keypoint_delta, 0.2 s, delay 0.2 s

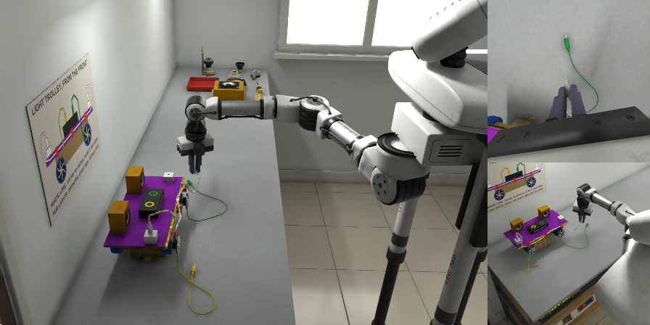R -146 758 1368, -5 100 7, 89 2 45, 10. Base. Camera 868, 1 47 88, 100 -2 0

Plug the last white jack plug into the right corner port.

R488484502499500488470500494
